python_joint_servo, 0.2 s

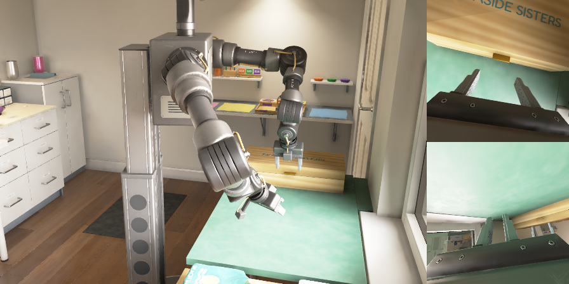R joints 42 63 -109 128 19 -32 47, 365 -217 110, 53 52 -67, -70 72 0, 22. L joints 89 -7 -130 98 -77 -6 94, 443 138 126, 11 44 -89, 98 -21 2, 76. Torso joints 802. Base. Camera 209 -1473 742, -4 95 -31, 100 4 1
right.servo_j([0.742, 1.101, -1.906, 2.229, 0.328, -0.559, 0.827])
right.gripper.move(0.022)
left.servo_j([1.557, -0.126, -2.273, 1.702, -1.345, -0.099, 1.634])
left.gripper.move(0.076)
torso.move(0.802)
base.move(0.000, 0.000, 0.000)

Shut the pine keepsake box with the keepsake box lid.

right.servo_j([0.740, 1.100, -1.906, 2.227, 0.329, -0.557, 0.826])
left.servo_j([1.628, -0.128, -2.256, 1.786, -1.283, -0.074, 1.685])
